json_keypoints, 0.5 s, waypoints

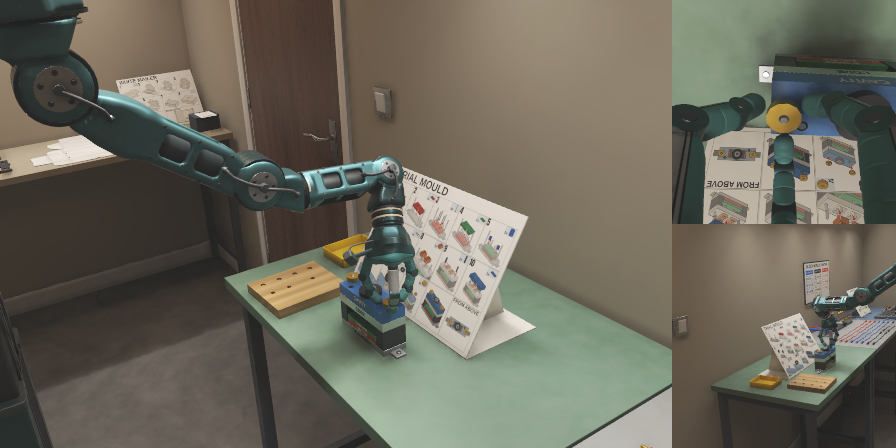R 581 -64 118, -1 1 -100, 41 91 0, 36, tips 0 -26 153, 23 13 153, -23 13 152. Base. Camera 17 -977 746, 41 82 -39, 88 -47 -7
{"arm": {"points": [583.0, -64.8, 237.8, 570.0, -89.4, 117.7, 593.0, -38.4, 117.8], "thumb": [0.0, -26.5, 152.6], "index": [22.5, 13.0, 152.8], "middle": [-22.8, 13.1, 152.0]}, "base": [0.0, 0.0, 0.000]}

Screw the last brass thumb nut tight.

{"arm": {"points": [583.1, -64.3, 236.6, 591.0, -90.2, 116.4, 573.1, -37.0, 116.8], "thumb": [0.0, -26.8, 152.4], "index": [22.9, 13.1, 152.9], "middle": [-23.0, 13.4, 152.1]}, "base": [0.1, 0.0, 0.000]}
